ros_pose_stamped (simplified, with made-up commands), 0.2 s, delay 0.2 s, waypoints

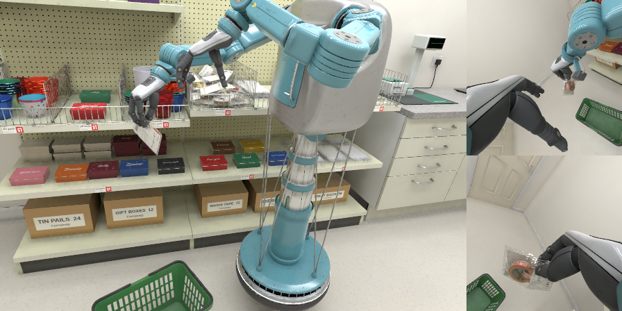R 628 113 1025, 12 8 -99, 83 54 14, 0, tips 13 37 124, 22 48 125, 4 50 126. L 467 202 1164, 0 0 -100, -100 0 0, 96, tips 15 12 123, 21 -106 124, 4 -106 125. Camera 613 992 1354, -27 -85 -45, -96 26 6
right_pose: {position: {x: 0.6280, y: 0.1133, z: 1.0254}, orientation: {x: 0.476, y: 0.877, z: 0.062, w: 0.034}}
right_gripper: {position: 0.0000}
right_thumb: {thumb_x: 0.0134, thumb_y: 0.0372, thumb_z: 0.1244}
right_index: {index_x: 0.0221, index_y: 0.0480, index_z: 0.1249}
right_middle: {middle_x: 0.0039, middle_y: 0.0499, middle_z: 0.1258}
left_pose: {position: {x: 0.4669, y: 0.2016, z: 1.1644}, orientation: {x: 0.707, y: -0.707, z: 0.000, w: 0.000}}
left_gripper: {position: 0.0960}
left_thumb: {thumb_x: 0.0152, thumb_y: 0.0120, thumb_z: 0.1231}
left_index: {index_x: 0.0212, index_y: -0.1057, index_z: 0.1242}
left_middle: {middle_x: 0.0041, middle_y: -0.1062, middle_z: 0.1253}

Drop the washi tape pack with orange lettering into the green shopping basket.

right_pose: {position: {x: 0.6277, y: 0.1131, z: 1.0082}, orientation: {x: 0.476, y: 0.877, z: 0.062, w: 0.034}}
right_thumb: {thumb_x: 0.0163, thumb_y: 0.0517, thumb_z: 0.1195}
right_index: {index_x: 0.0202, index_y: 0.0394, index_z: 0.1212}
right_middle: {middle_x: 0.0044, middle_y: 0.0444, middle_z: 0.1230}
left_pose: {position: {x: 0.4665, y: 0.2014, z: 1.1473}, orientation: {x: 0.707, y: -0.707, z: 0.000, w: 0.000}}
